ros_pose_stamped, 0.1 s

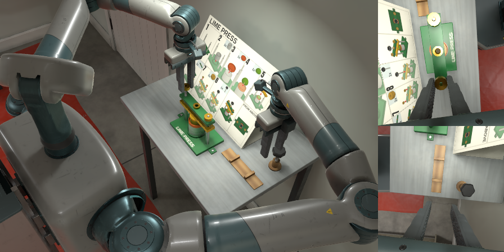R 569 -155 187, 0 0 -100, 99 -15 0, 43. L 548 218 182, 0 0 -100, -100 8 0, 26. Base. Camera -43 -534 1078, 41 51 -76, 77 -63 -1
right_pose: {position: {x: 0.5689, y: -0.1548, z: 0.1875}, orientation: {x: -0.757, y: -0.653, z: 0.000, w: 0.002}}
right_gripper: {position: 0.0426}
left_pose: {position: {x: 0.5475, y: 0.2176, z: 0.1824}, orientation: {x: -0.680, y: 0.734, z: 0.000, w: 0.001}}
left_gripper: {position: 0.0263}
base: {forward: 0.0000, left: 0.0000, turn_left: 0.000}

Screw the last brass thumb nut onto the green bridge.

right_pose: {position: {x: 0.5690, y: -0.1548, z: 0.1873}, orientation: {x: -0.757, y: -0.653, z: 0.001, w: 0.002}}
left_pose: {position: {x: 0.5472, y: 0.2177, z: 0.1735}, orientation: {x: -0.679, y: 0.734, z: 0.000, w: 0.001}}
left_gripper: {position: 0.0000}
base: {forward: 0.0000, left: 0.0002, turn_left: 0.001}
